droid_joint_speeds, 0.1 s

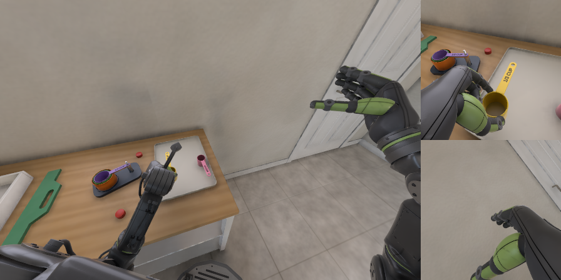R joints 34 30 0 142 30 -65 94, 455 -164 499, 58 81 -2, 77 -54 35, 96, tips 15 -12 123, 21 106 124, 4 106 125, -13 107 122, -28 104 102. L joints 2 13 -12 138 -25 -109 86, 400 270 127, 47 -13 -87, -25 -97 1, 30, tips 15 -15 124, 16 -75 125, 6 -44 67, -10 -40 59, -21 -39 53. Torso joints 445. Base. Camera 103 19 620, 72 17 -67, 23 -97 0

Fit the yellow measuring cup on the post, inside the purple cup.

[0.00, 0.00, 0.00, 0.00, 0.00, 0.00, 0.00, 0.00, 0.000, 0.000, 0.000, 0.000, 0.000, 0.000, 0.000, 0.000, 0.000, 0.000, 0.000, 0.000, 0.000, 0.000, 0.000, -0.15, 0.49, 1.22, 0.05, 1.54, 0.50, -0.71, 0.85, 0.000, 0.000, 0.000, 0.000, 0.000, 0.000, 0.000, 0.000, 0.000, 0.001, -0.008, -0.012, -0.003, -0.007, -0.011, -0.001, 0.000, 0.000, 0.00]
